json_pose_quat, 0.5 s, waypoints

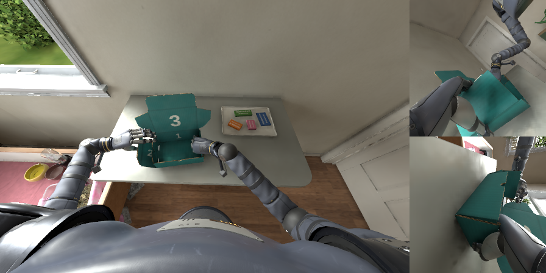R 476 58 877, 74 9 -67, -16 99 -5, 4, tips 13 37 123, 20 56 123, 5 56 123, -12 56 122, -27 58 109. L 412 292 939, 30 -70 -64, -11 64 -76, 96, tips 15 14 123, 21 -103 125, 4 -106 126, -12 -107 122, -28 -104 102. Base. Head 5 56. Camera 119 6 1482, 55 5 -83, 8 -100 0
{"right": {"position": [0.476, 0.058, 0.877], "rotation": [0.408, -0.085, 0.909, 0.012], "gripper": 0.004, "thumb": [0.013, 0.037, 0.123], "index": [0.020, 0.056, 0.123], "middle": [0.005, 0.056, 0.123], "ring": [-0.012, 0.056, 0.122], "little": [-0.027, 0.058, 0.109]}, "left": {"position": [0.412, 0.292, 0.939], "rotation": [0.117, -0.115, 0.899, -0.407], "gripper": 0.096, "thumb": [0.015, 0.014, 0.123], "index": [0.021, -0.103, 0.125], "middle": [0.004, -0.106, 0.126], "ring": [-0.012, -0.107, 0.122], "little": [-0.028, -0.104, 0.102]}, "base": [0.000, 0.000, 0.000], "head": [0.084, 0.984]}

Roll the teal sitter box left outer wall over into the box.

{"right": {"position": [0.475, 0.057, 0.867], "rotation": [0.414, -0.089, 0.906, 0.013], "gripper": 0.001, "thumb": [0.021, 0.069, 0.107], "index": [0.020, 0.042, 0.117], "middle": [0.004, 0.052, 0.121], "ring": [-0.012, 0.053, 0.121]}, "left": {"position": [0.419, 0.274, 0.956], "rotation": [0.128, -0.119, 0.896, -0.409], "thumb": [0.015, 0.011, 0.123], "index": [0.021, -0.106, 0.124], "middle": [0.004, -0.107, 0.126], "little": [-0.028, -0.104, 0.103]}, "head": [0.085, 0.983]}
